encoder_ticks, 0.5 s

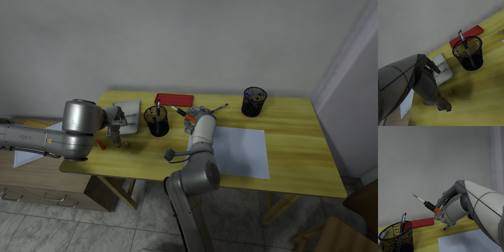R joints 1 6 -25 120 -29 -38 72, 608 -109 157, 71 50 -51, 71 -43 56, 9, tips 16 33 135, 25 59 135, 5 59 134, -12 69 132. L joints 55 48 -74 129 28 -99 104, 562 136 95, 0 0 -100, -97 -26 0, 62, tips 10 3 134, 16 -102 135, 6 -47 80, -11 -43 71. Torso joints 652. Base. Camera 199 -199 627, 61 14 -78, 16 -99 -6
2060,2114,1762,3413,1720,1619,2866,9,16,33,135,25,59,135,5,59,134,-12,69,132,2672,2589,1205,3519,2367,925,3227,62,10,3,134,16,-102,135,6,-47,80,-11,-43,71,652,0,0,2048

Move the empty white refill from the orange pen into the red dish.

2059,2114,1762,3413,1719,1620,2867,0,24,74,116,20,34,122,6,46,127,-11,69,132,2843,2513,1233,3458,2586,868,3221,34,13,-16,134,16,-82,135,6,-47,81,-11,-43,71,652,0,0,2048
